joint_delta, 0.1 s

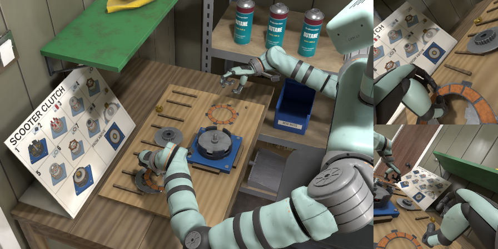R joints -3 36 19 101 120 -67 -32, 431 -352 115, 36 54 -76, 72 36 59, 18, tips 13 18 90, 14 61 92, 5 36 63. L joints 53 29 -58 87 41 -62 72, 564 24 51, 11 -15 -98, -94 29 -15, 9, tips 14 -23 91, 15 -54 92, 5 -37 57. Torso joints 277. Base. Camera 155 795 1043, 26 -69 -68, -94 -35 0

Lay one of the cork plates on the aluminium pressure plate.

Rt500500500i500500500m499500500 L516468495526514445528491t500498499i500504499m500500499 B500500500
